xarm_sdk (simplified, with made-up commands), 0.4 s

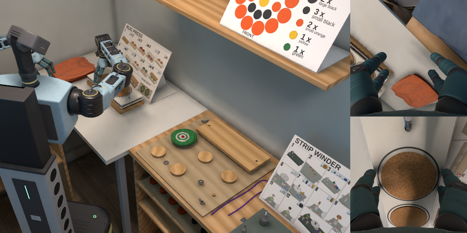R 590 -103 75, -1 0 -100, 77 -64 0, 112, tips 18 -66 131, 19 66 131, -19 67 131, -19 -66 131. L 427 169 160, 3 -31 -95, 1 95 -31, 77, tips 19 47 131, 19 -47 131, -19 -47 131, -19 47 131. Base. Camera -1113 -809 1257, 77 15 -63, 20 -98 1
right.set_servo_cartesian([590.2, -102.9, 74.8, -179.9, 0.3, 50.4])
right.set_gripper_position(850)
right.move_thumb(18.5, -66.3, 131.2)
right.move_index(18.6, 66.4, 131.0)
right.move_middle(-18.6, 66.6, 130.8)
right.move_ring(-18.6, -66.0, 131.0)
left.set_servo_cartesian([427.1, 169.1, 159.5, -162.1, 2.0, -179.7])
left.set_gripper_position(589)
left.move_thumb(18.5, 46.5, 131.3)
left.move_index(18.6, -47.1, 131.1)
left.move_middle(-18.6, -47.3, 131.1)
left.move_ring(-18.6, 47.4, 131.1)
base.move(0.0, 0.0, 0.0)

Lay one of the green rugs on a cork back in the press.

right.set_servo_cartesian([590.1, -103.0, 78.7, -179.9, 0.3, 50.4])
right.move_thumb(18.5, -66.2, 131.3)
right.move_index(18.6, 66.9, 131.0)
right.move_middle(-18.6, 67.1, 130.8)
right.move_ring(-18.6, -66.6, 131.0)
left.set_servo_cartesian([427.0, 168.9, 159.6, -162.1, 2.0, -179.7])
left.set_gripper_position(587)
left.move_thumb(18.5, 47.1, 131.6)
left.move_index(18.6, -47.2, 131.2)
left.move_middle(-18.6, -47.4, 131.2)
left.move_ring(-18.6, 47.8, 131.1)
